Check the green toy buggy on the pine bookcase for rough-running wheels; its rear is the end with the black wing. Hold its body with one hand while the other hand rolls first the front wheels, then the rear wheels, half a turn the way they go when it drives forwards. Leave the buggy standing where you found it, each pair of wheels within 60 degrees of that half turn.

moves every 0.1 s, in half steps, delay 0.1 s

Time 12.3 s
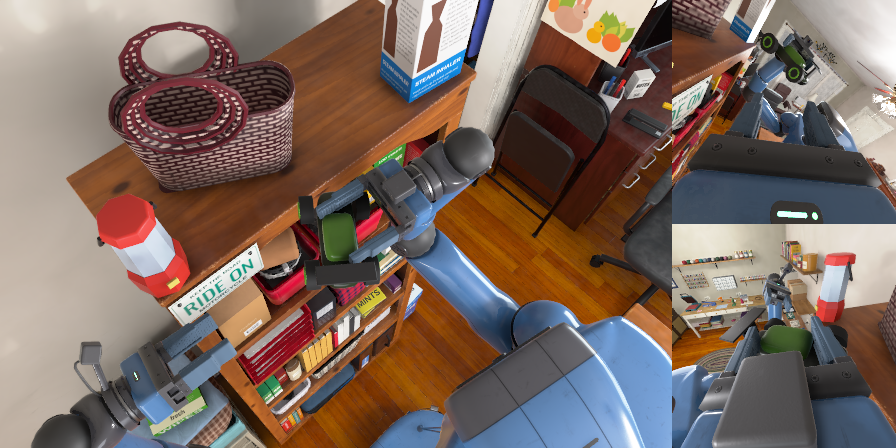C561 R494667334421510440439490579073e531740376 L458680308578500563556454431057e434756268

R467512428499464494500
R467512428499464494500
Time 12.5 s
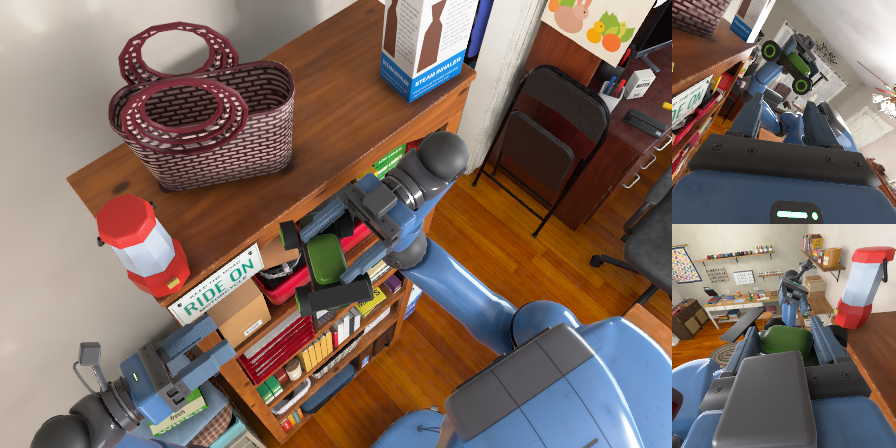C561 R490668326430512429428492569073e527741370 L458680308578500563556454431057e434756268

R467512428499464494500
R470512432499468494500
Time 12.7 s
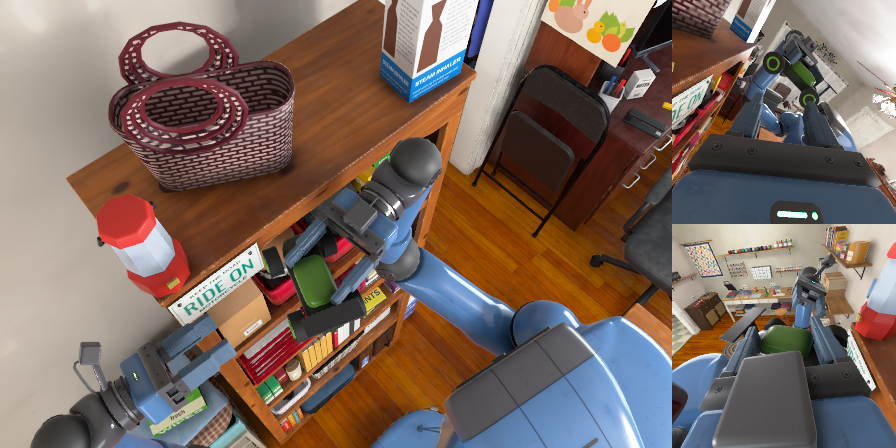C561 R486670318441513420419494559073e524742364 L458680308578500563556454431057e434756268

R473510440499472494500
R480508453499478496500
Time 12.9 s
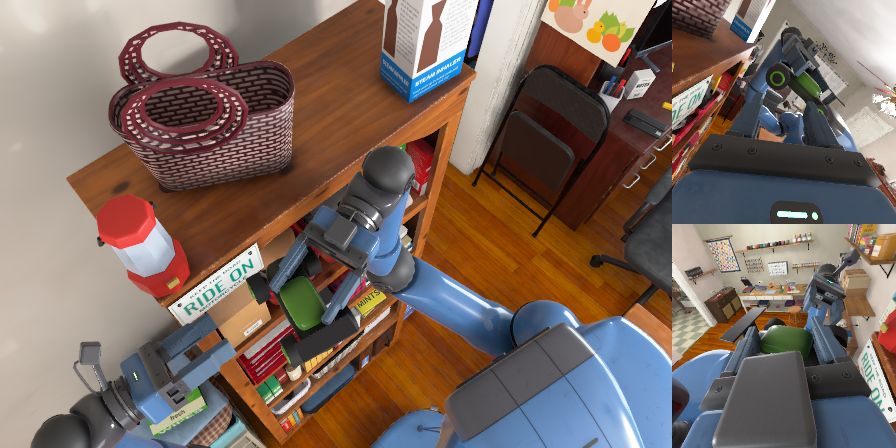C561 R483671311451514414413496549073e522742358 L458680308578500563556454431057e434756268

R488504468500484498500
R497502482498490498500
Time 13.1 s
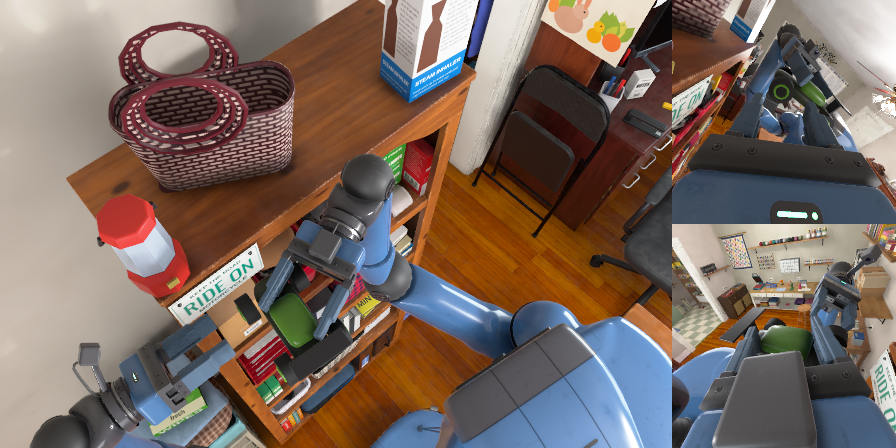C561 R481672307457515411410497543073e521742355 L457680308578500563556454431057e434756268

hold
hold
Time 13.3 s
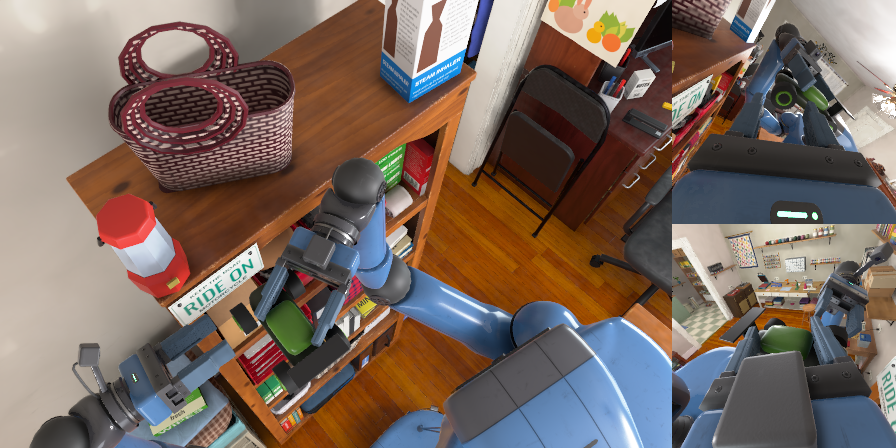C561 R481672306459514410409498542073e520742355 L458680308578500563556454431057e434756268

hold
hold
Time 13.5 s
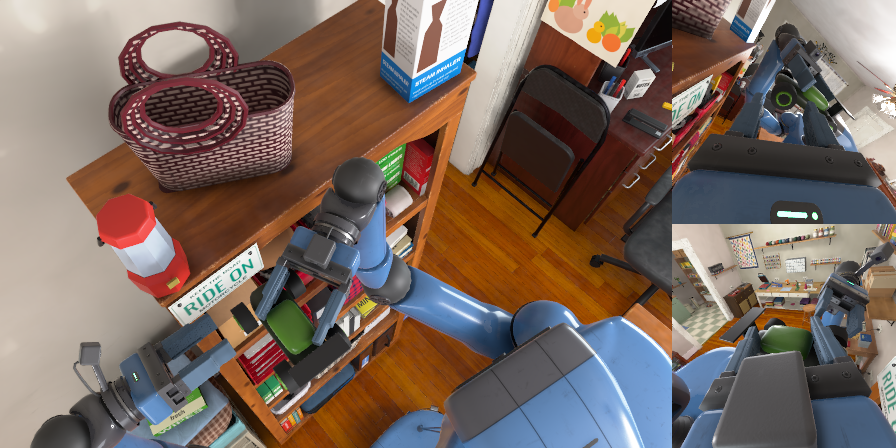C561 R481672306458514410409498542073e520742355 L458680308578500563556454431057e434756268

R500498498
R500498498 L502500498
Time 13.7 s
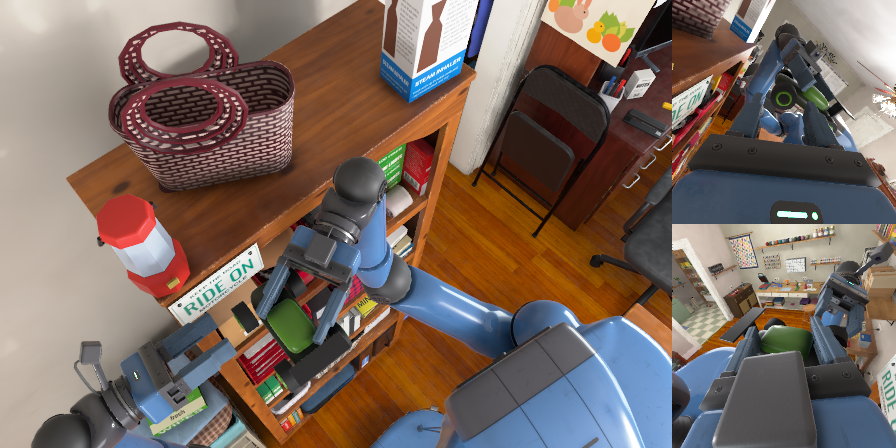C561 R481672306458514410409498542073e520742355 L458680308578500563556454431057e434756268

L509500505
L520500513498502500500
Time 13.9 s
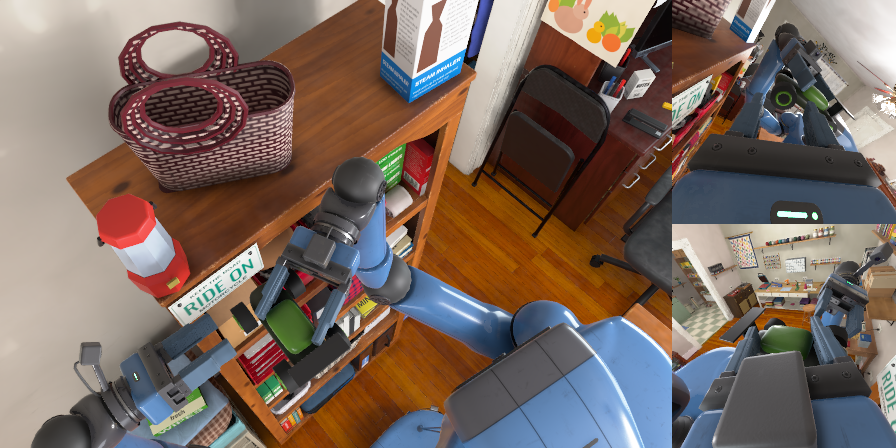C561 R481672306458514410409498542073e520742355 L458680308578500563556454431057e434757269

L530500521
L535500526
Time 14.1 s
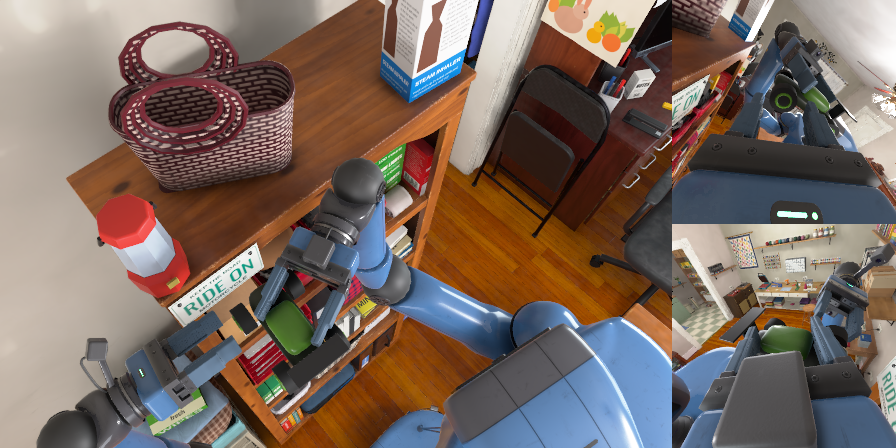C561 R481672306458514410409498542073e520742355 L461680310578501562555453431057e434757271

L530500523
L523500514
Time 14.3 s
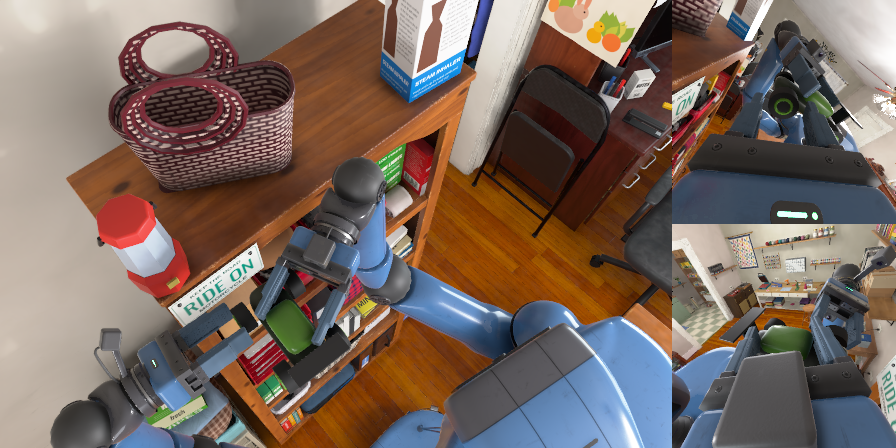C561 R481672306458514410409498542073e520742355 L465680313578501562555453431057e435758273

L511500506
hold
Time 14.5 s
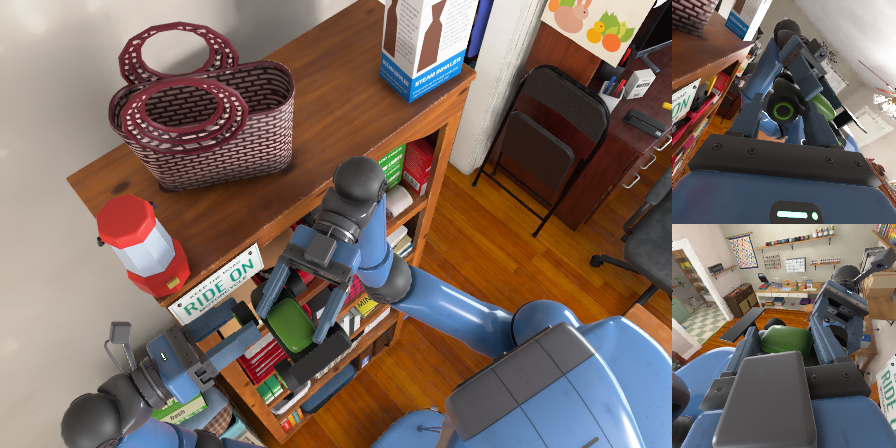C561 R481672307458514410409498542073e520742355 L466680315578501562555453431057e435758275

hold
hold
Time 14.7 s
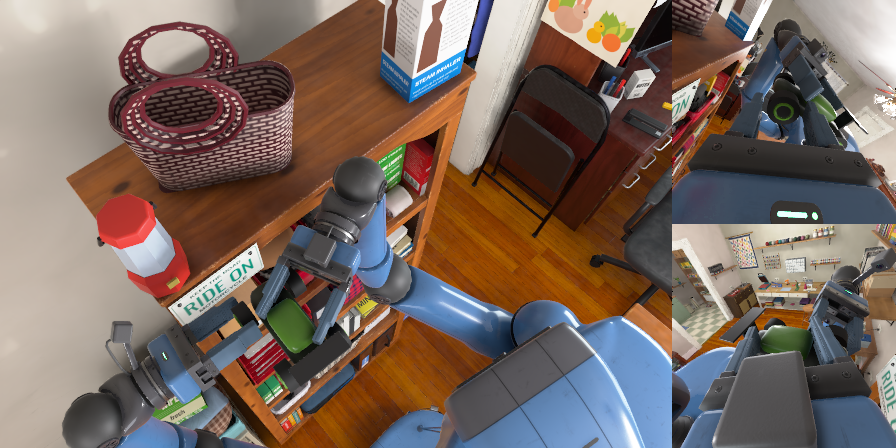C561 R481672306458514410409498542073e520742355 L466680314578501562555453431057e435758275

L502498500500502498481
L502498502
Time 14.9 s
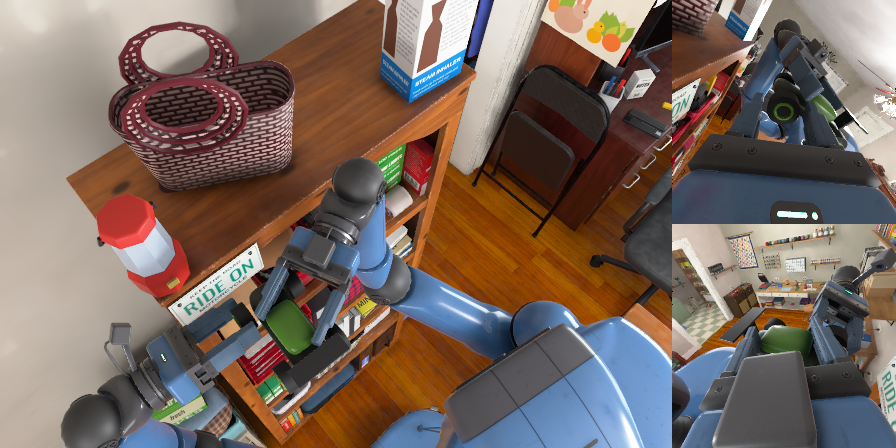C561 R481672306458514410409498542073e520742355 L466680314579500562555453431057e435758275

L501500504498500500500
hold
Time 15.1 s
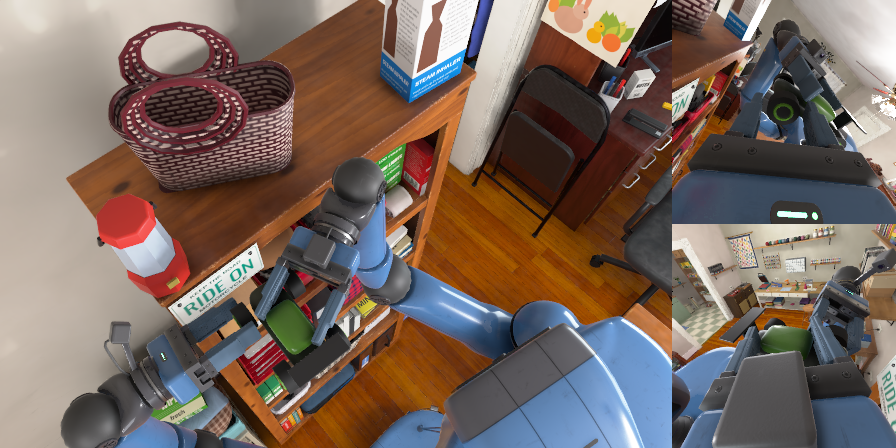C561 R481672306458514410409498542073e520742355 L466680314579501562555452431046e435758275

hold
L502498498
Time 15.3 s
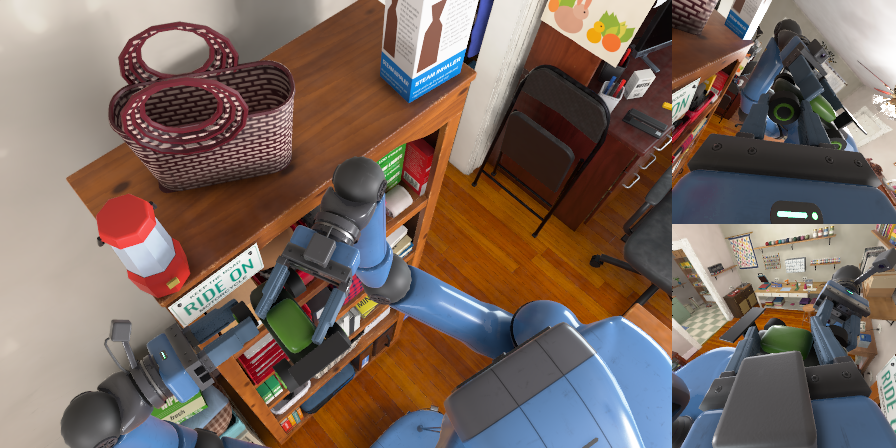C561 R481672307458514410409498542073e520742355 L466680315579501562555452431042e435758275

hold
hold
hold
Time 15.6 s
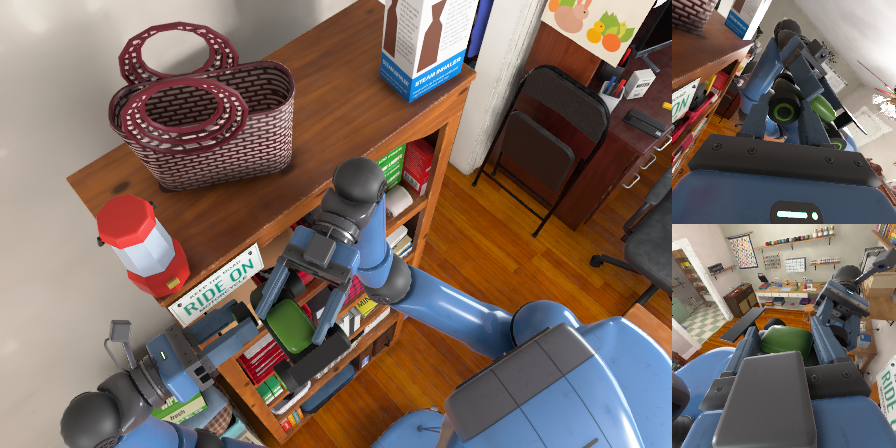C561 R481672306458514410409498542073e520742355 L466680314579501562555452431042e435758275

L502500500490500492500
L502500502477500482500
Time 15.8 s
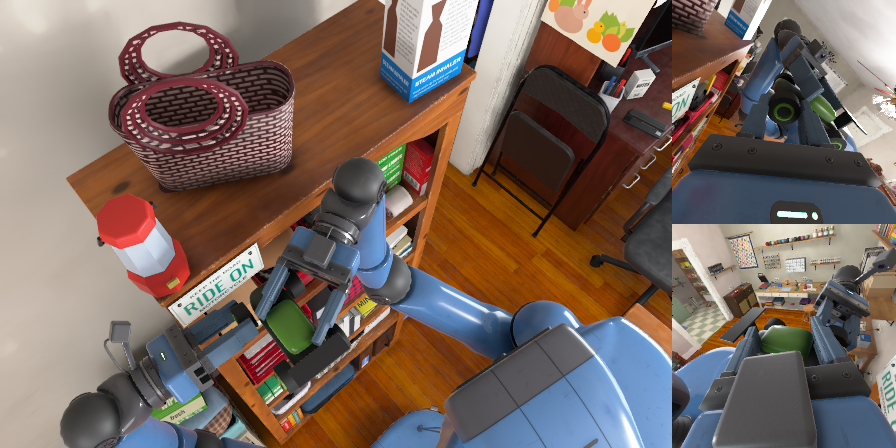C561 R481672306458514410409498542073e520742355 L466680314579501562554451432042e435758275

L502498500458500469500
L502498500442498455500
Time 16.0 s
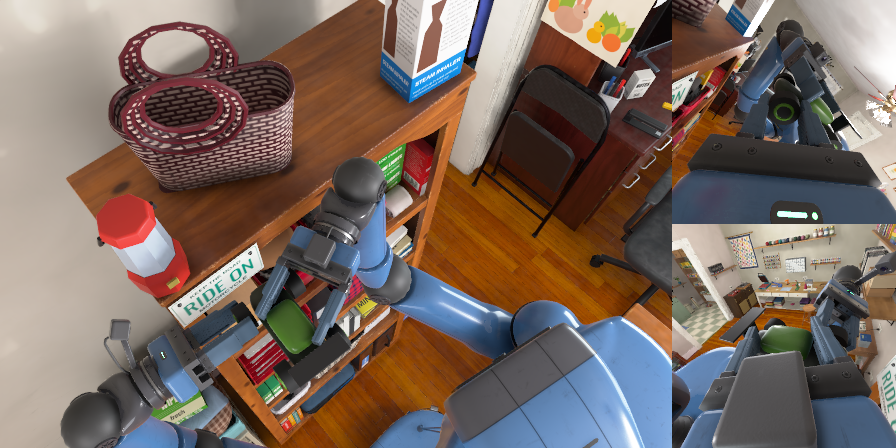C561 R481672306458514410409498542073e520742355 L466680314579501562549439438042e435758275

L502500500432498447500
L502500500427498442500
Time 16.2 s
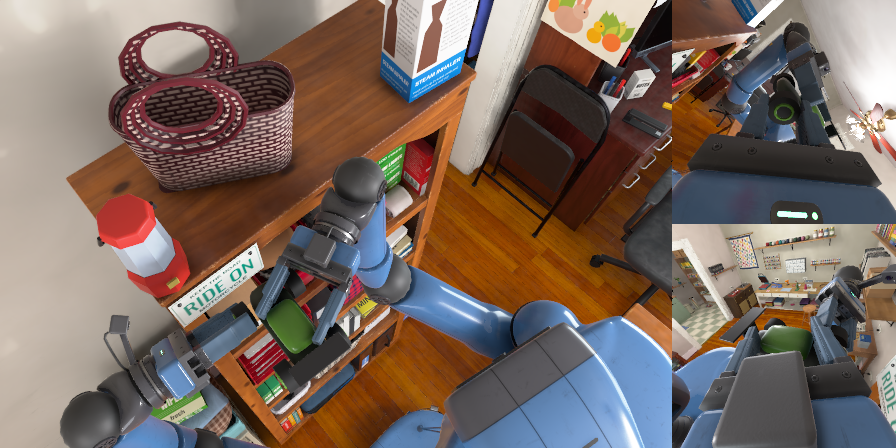C561 R481672306459514410409497541073e520742355 L466680314579501562535418456042e435758275

L502500500423498440500
L502500500421498441500
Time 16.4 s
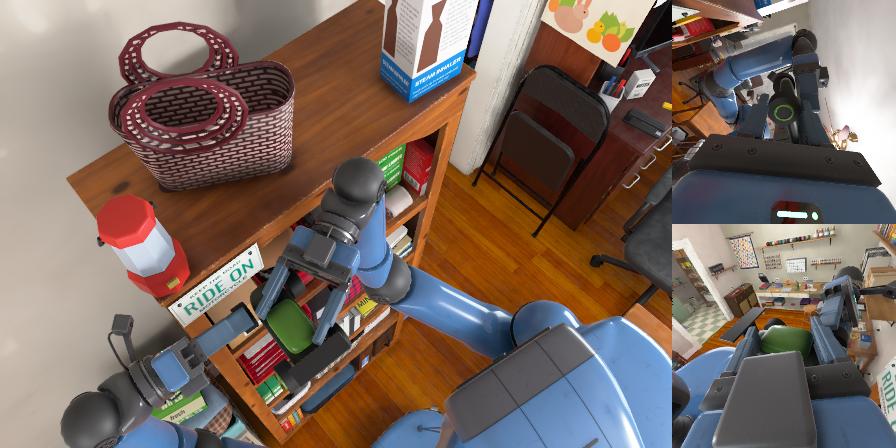C561 R481672306459514410409498541073e520742355 L466680314579500561514403482042e435759275

L502500500421498441500
L502498502423498440500
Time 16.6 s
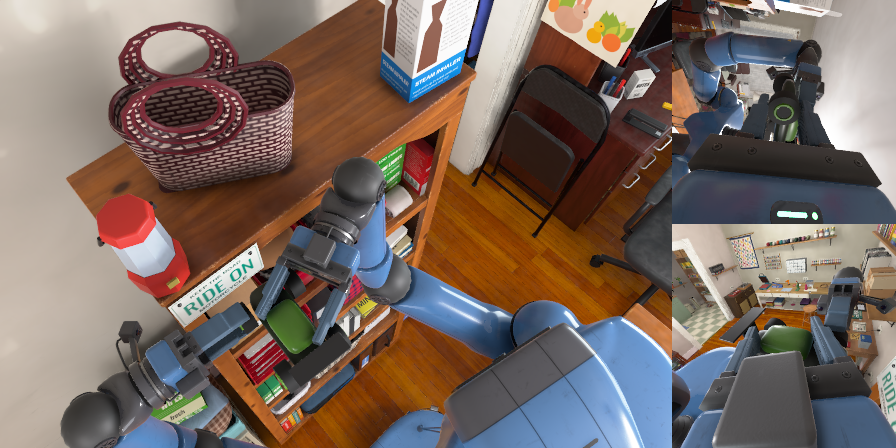C561 R481672306459514410409498541073e520742355 L466680314579500561491401512042e435758275

L502498502423498442500
L502500500421498441500
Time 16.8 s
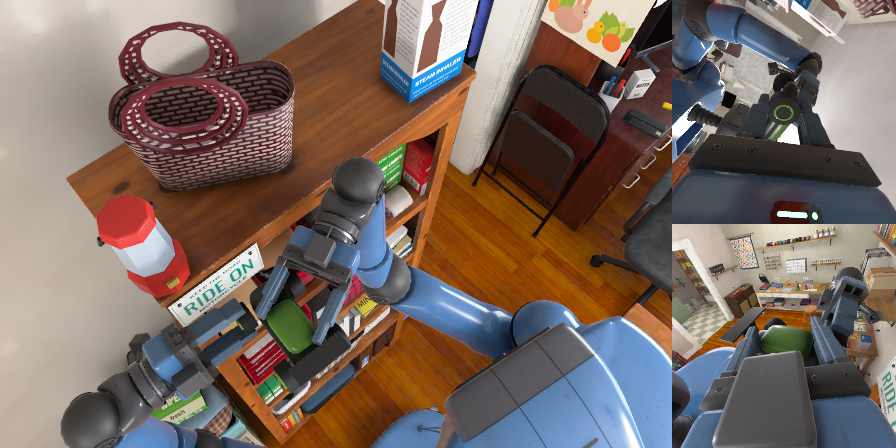C561 R481672306459514410409497542073e520742355 L466680314579500562469413539042e435758275

L502500500421498441500
L502500500423498440500
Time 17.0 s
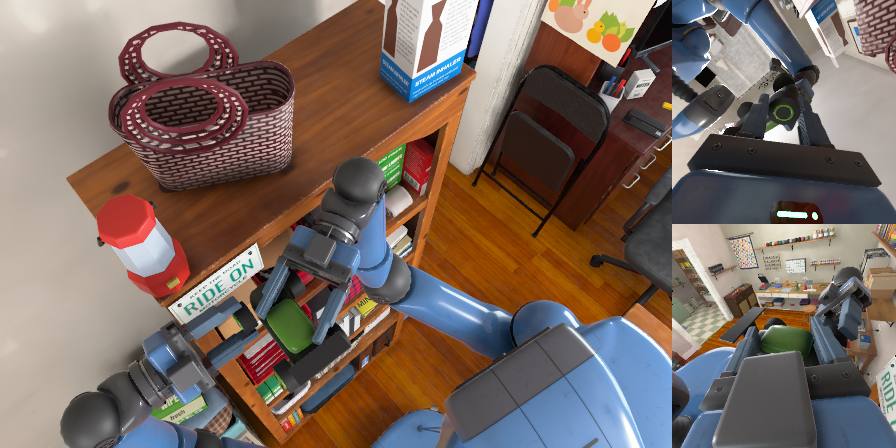C561 R481672306458514410409497542073e520742355 L466680314579500562452438562042e435758275

L502500500423498440500
L502500500423500440500
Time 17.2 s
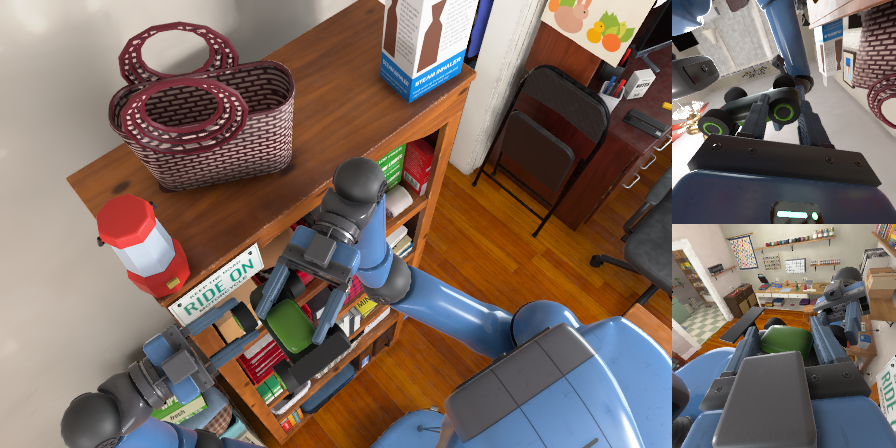C561 R481672306458514410409497542073e520742355 L466680314578500562441471575042e435759275

L502498500428500445500
L502498500435500452500
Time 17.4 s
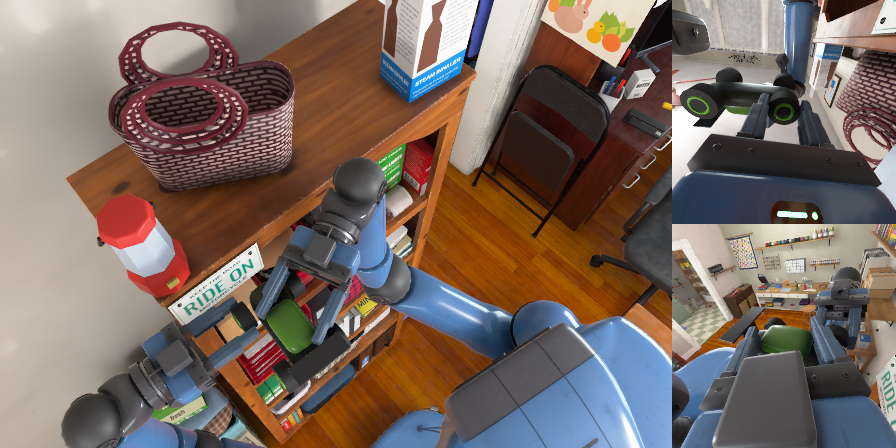C561 R481672306458514410409497542073e520742355 L466680314578500562438507578042e435758275

L502500500451500464500
L504500499467502475500
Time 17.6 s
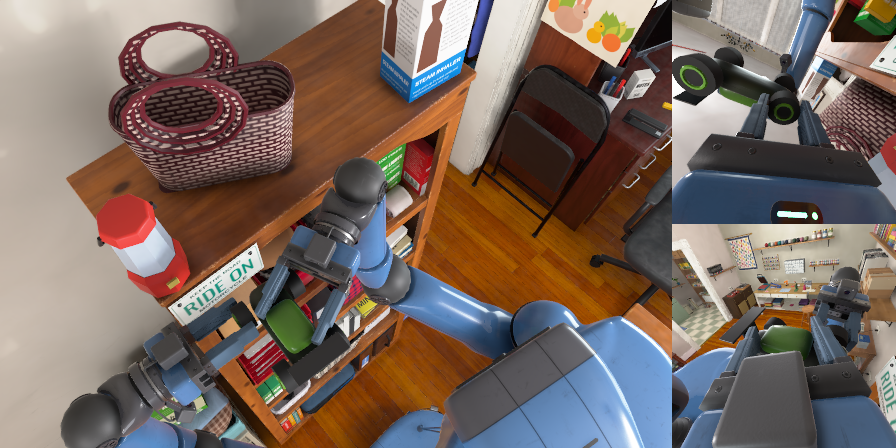C561 R481672306457513410410497543073e520742355 L466680314578501563441535573042e435758274

L502500500484502489500
hold
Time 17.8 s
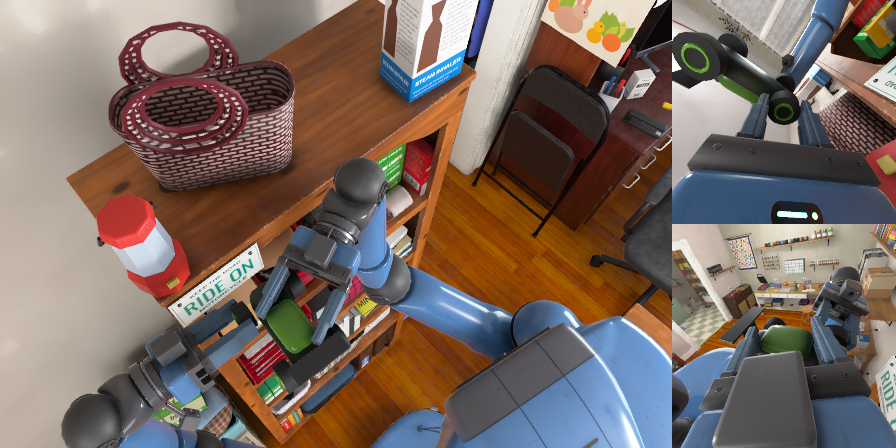C561 R481672306457514411410497543073e520742355 L466680314578501563445547569042e435758275

hold
L502500500500502500515
hold
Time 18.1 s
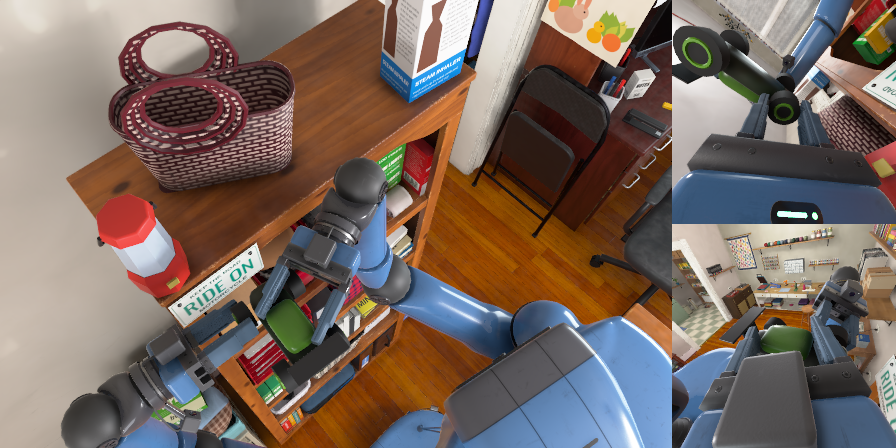C561 R481672306457514411410497543073e520742355 L466680314578501562445547569042e435759275

R504498497500496500500
hold
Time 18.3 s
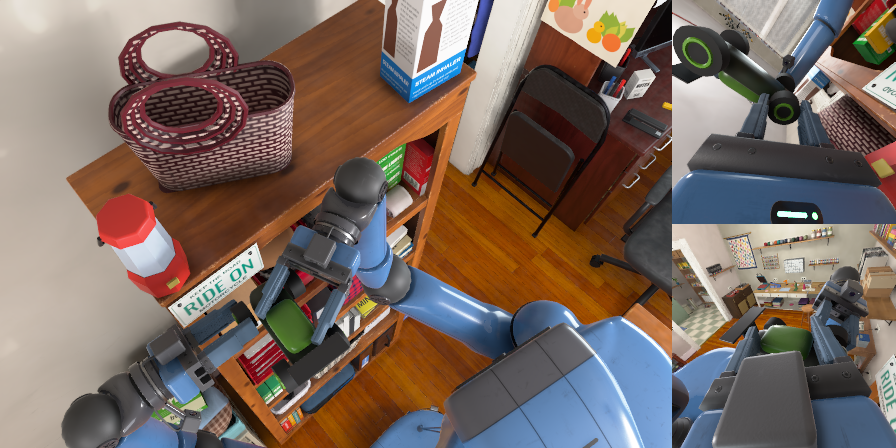C561 R481672306457514411410498543073e520742355 L466680314578500562445547569042e435759275

hold
L502498500
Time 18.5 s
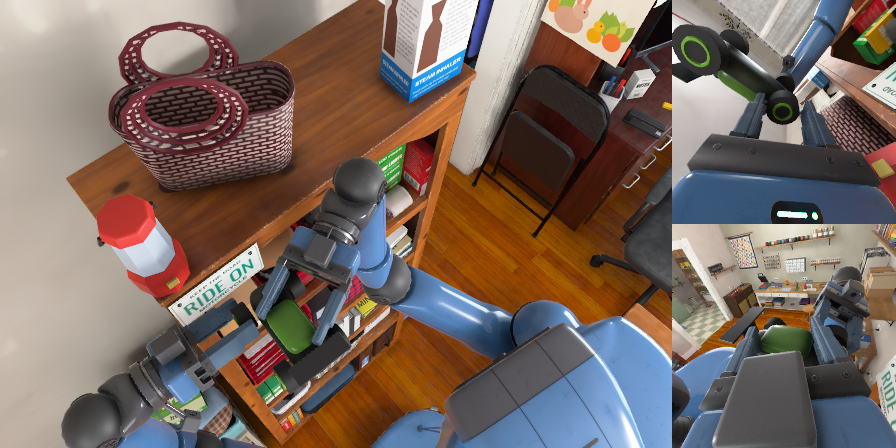C561 R481672306459514410409498541073e520742355 L466680314578500562445547569057e435758275

hold
hold
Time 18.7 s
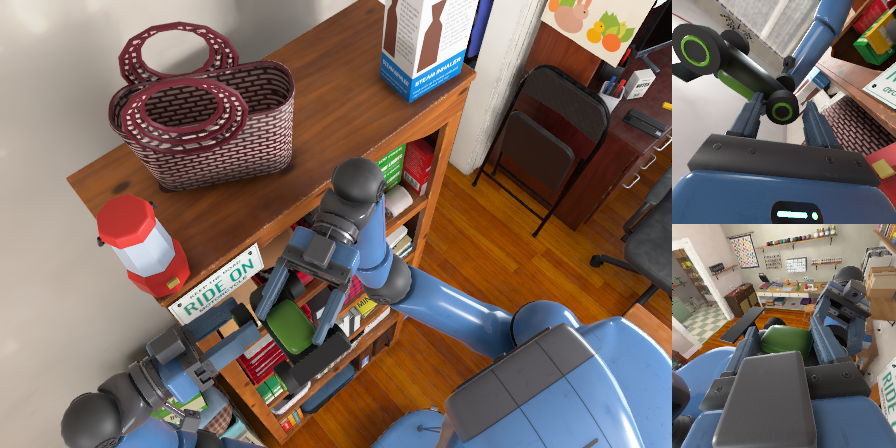C561 R481672306459514410409498541073e520742355 L466680314579500562445547569057e435758275

R502498500500502500500 L502500498
L492500491500500502500
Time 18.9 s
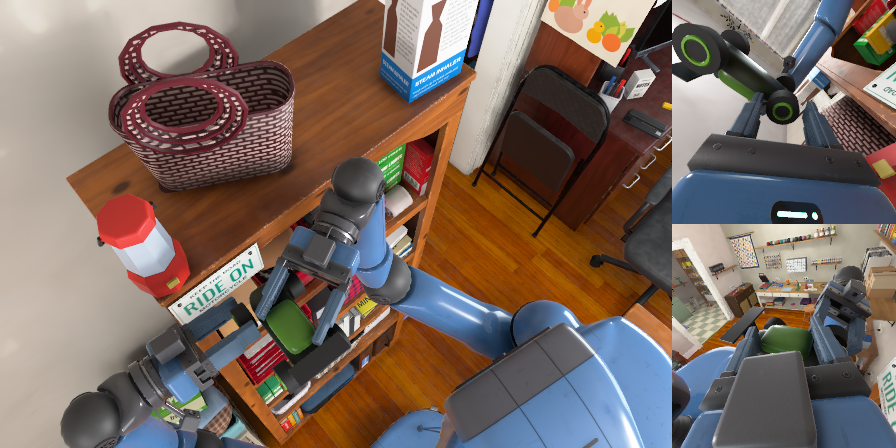C561 R481672306458514410409498542073e520742355 L466680314579501562445547569057e435758275

R502498500 L483498483503500504500
L481498475509500507500
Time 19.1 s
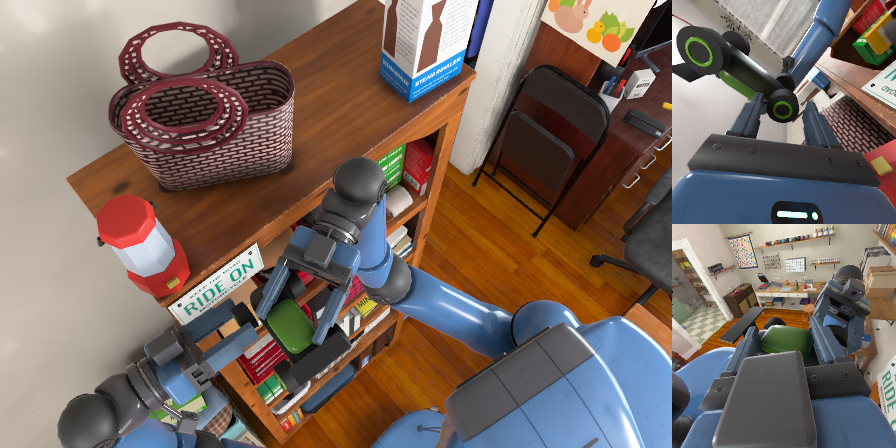C561 R481672306458514410409498542073e520742355 L464680313579501562445546570057e435758273

L484500468516500511500
L496500464521500517500
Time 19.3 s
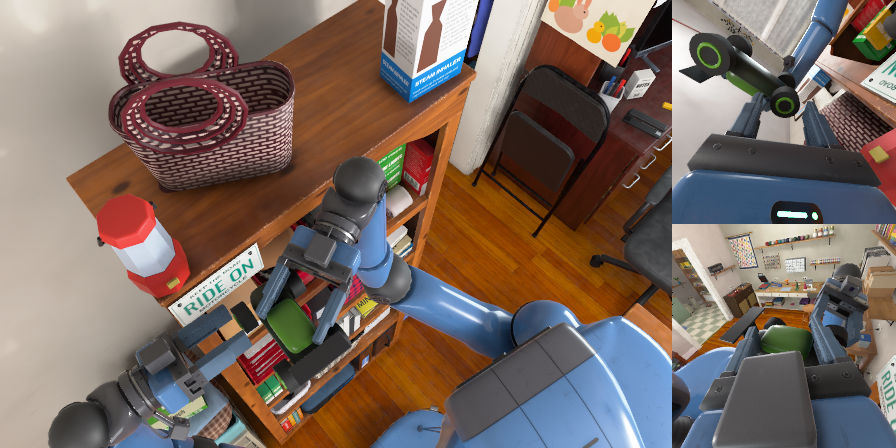C561 R481672306458514410409498542073e520742355 L462680309579501562443539572057e434758270

L508498464526502520500
L518498464526502522500
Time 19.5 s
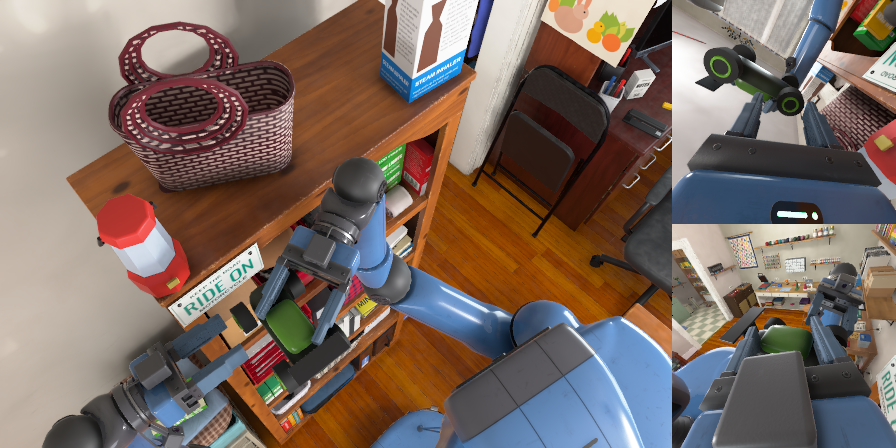C561 R481672306458514410409498542073e520742355 L462680305579501562441528576057e434758267

L526500465526500522500
L530500464526500522500
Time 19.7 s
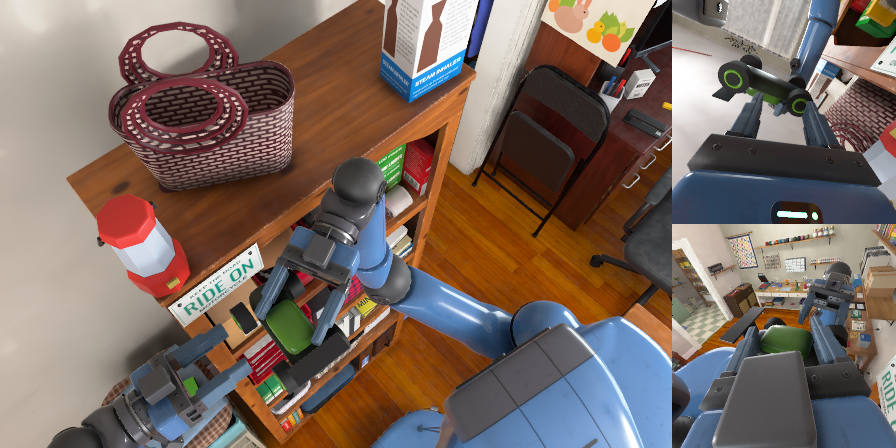C561 R481672306458514410409498542073e520742355 L465680301579501562439515578057e433758264

L530500464528502522500
L530500464528502522500
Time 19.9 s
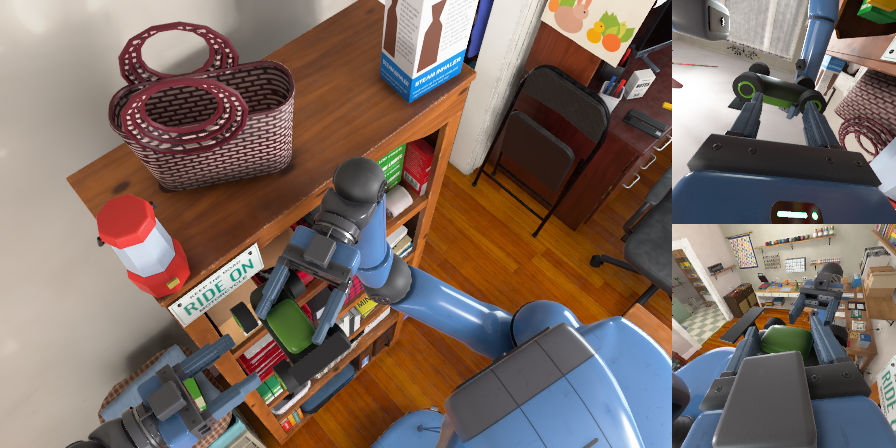C561 R481672306458514410409498542073e520742355 L468680297579501562438501579057e433759261

L529500469526500520500
L530500475526500520500
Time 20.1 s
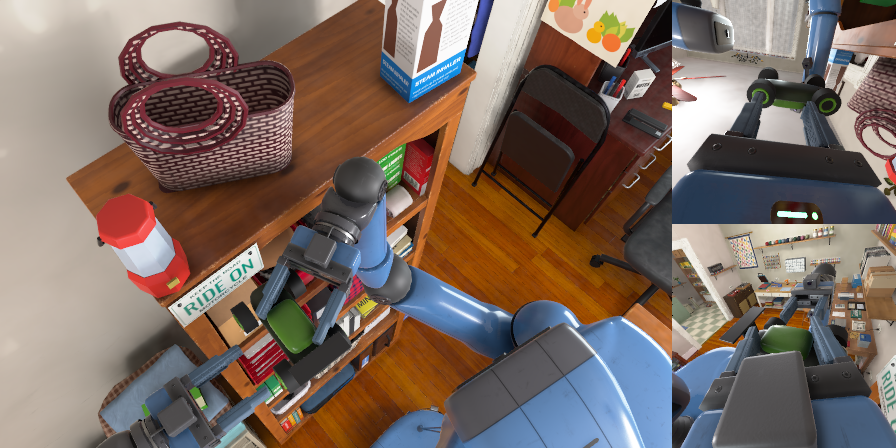C561 R481672306458514410409498542073e520742355 L472680294579501562439488578057e433759257

L531500480526502520500
L535500494523502518500
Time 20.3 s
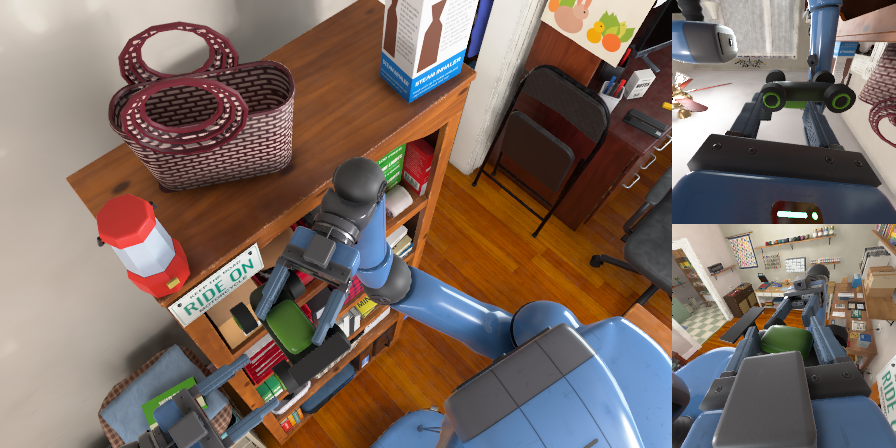C561 R481672306458514410409498542073e520742355 L475680291579501562441475577057e433759255

L536500506519500515500
L531500515512500508500
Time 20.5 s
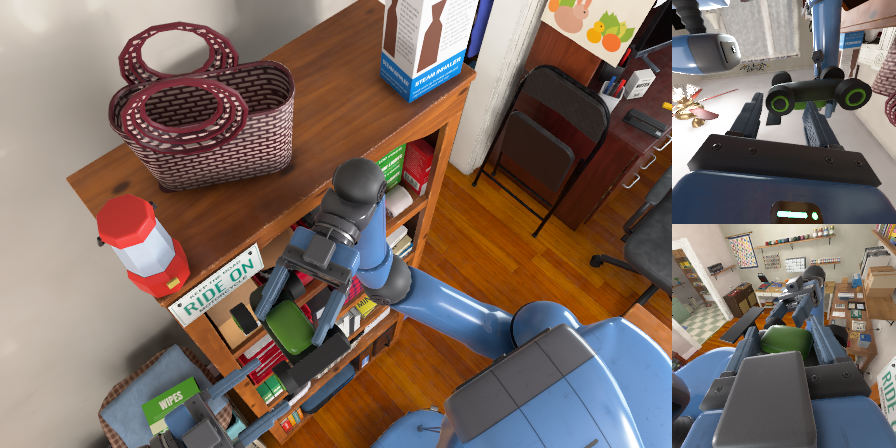C561 R481672306458514410409498542073e520742355 L479681292579501562442466574057e433760256

L525500516505500503500
L514500510
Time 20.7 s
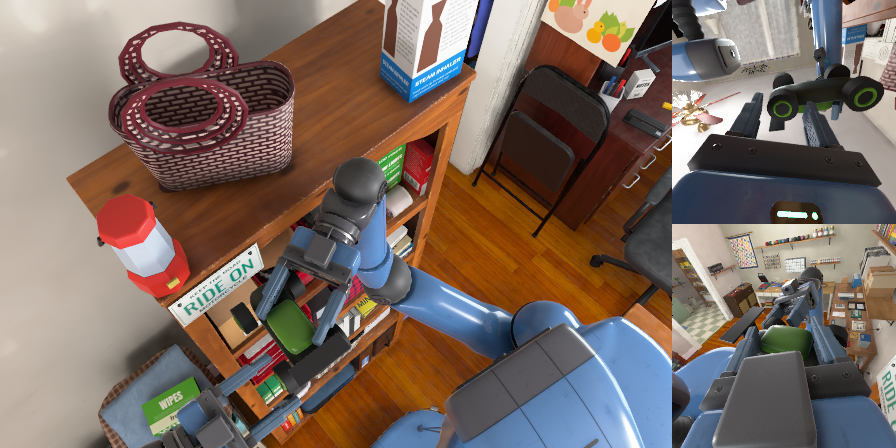C561 R481672306458514410409498542073e520742355 L481681294579501562443464574057e433760257

hold
hold
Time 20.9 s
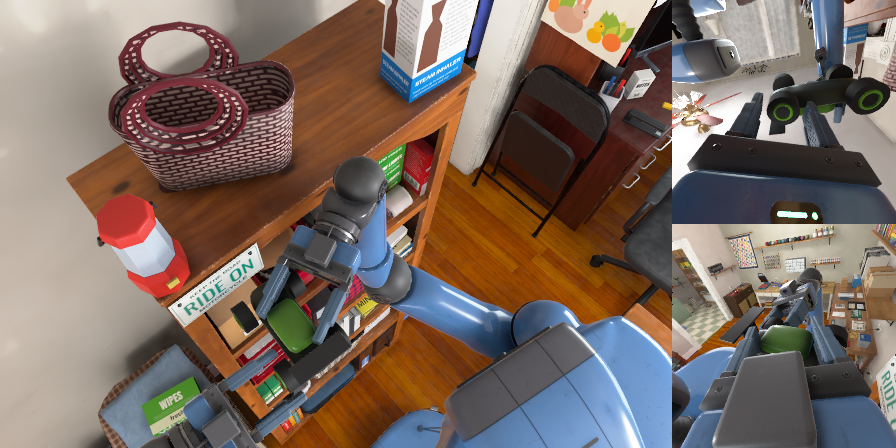C561 R481672307458514410409498542073e520742355 L482681294579501562443464574057e433760258

hold
L502498498
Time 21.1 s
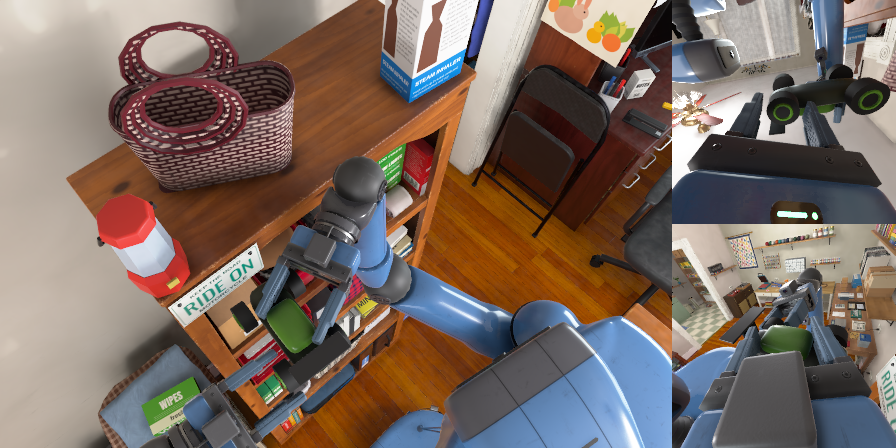C561 R481672306458514410409498542073e520742355 L482681294579501562443464574057e433760258

hold
L504498501
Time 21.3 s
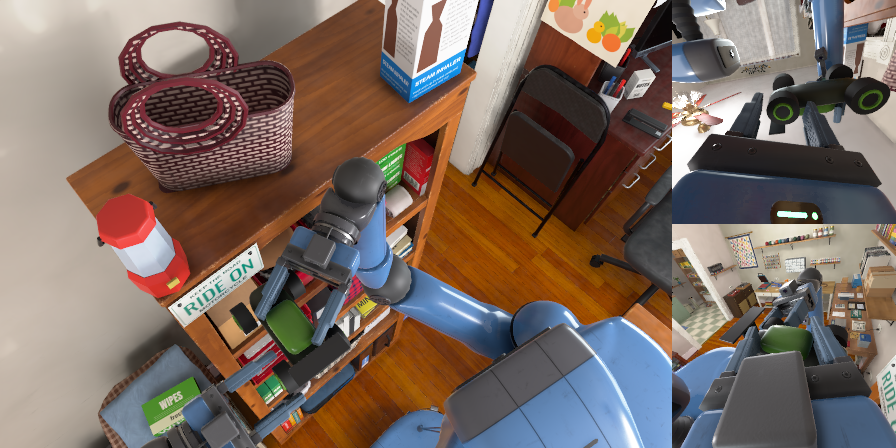C561 R481672306458514410409498542073e520742355 L482681294579501562443464574057e433760258

L504498501
hold
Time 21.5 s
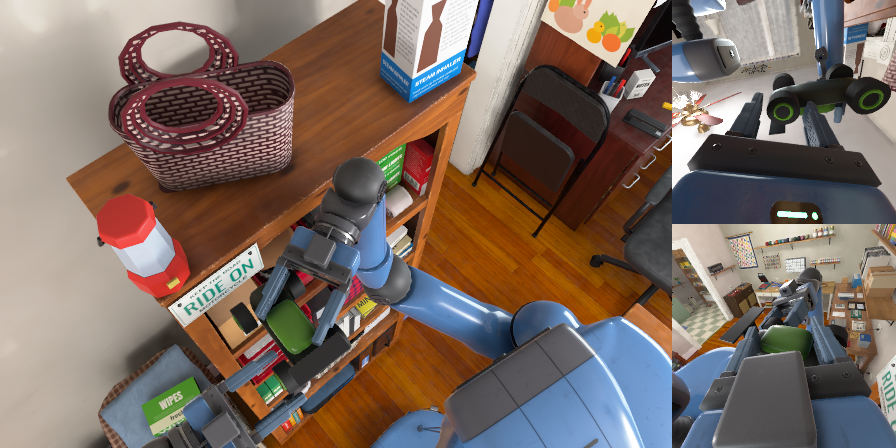C561 R481672306458514410409498542073e520742355 L482680294579501562443464574057e433759258

hold
hold
L502500498500500500481
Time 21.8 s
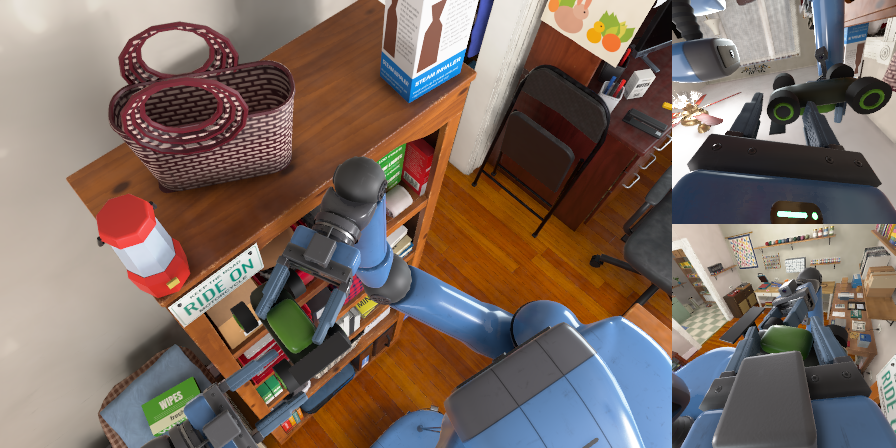C561 R481672306458514410409498542073e520742355 L482680294579501562443464574057e433759258

L502502498
hold
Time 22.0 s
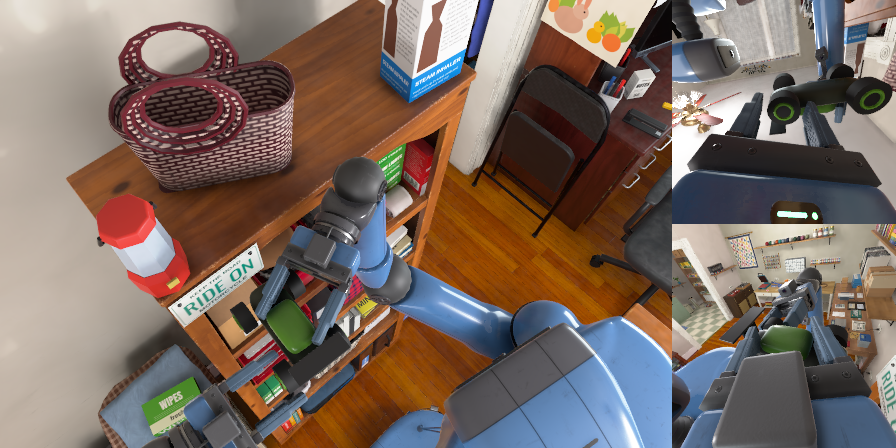C561 R481672306458514410409498542073e520742355 L482681294579501562443464574055e433760257

hold
L502498500488500492500
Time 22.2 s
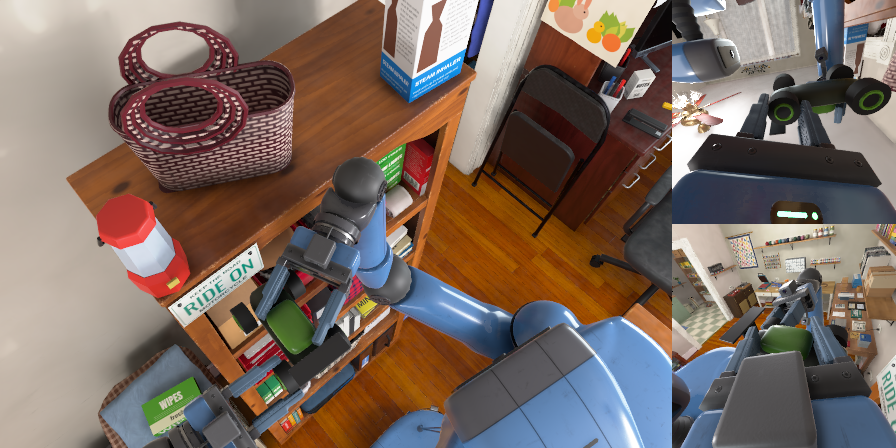C561 R481672306458514410409498542073e520742355 L482681294579501562443464574042e433760257

L502500500477500482500
L502500500460500468500
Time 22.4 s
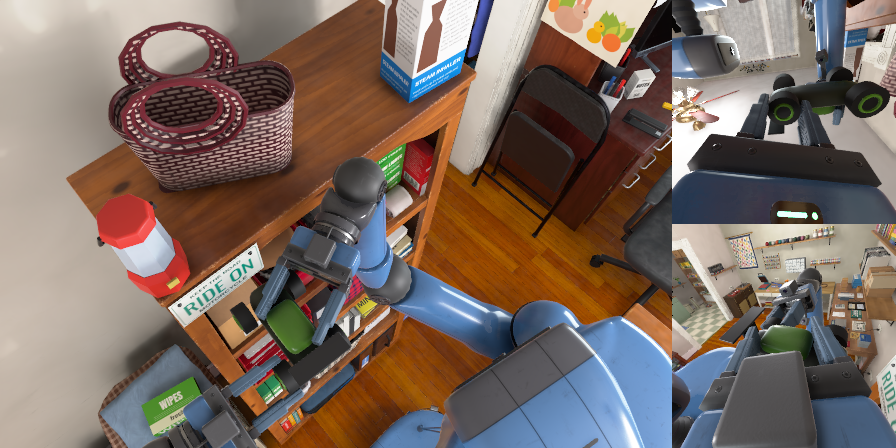C561 R481672306458514410409498542073e520742355 L482681294579501562440475576042e433760257

L502500500444500455500
L502498500430500447500
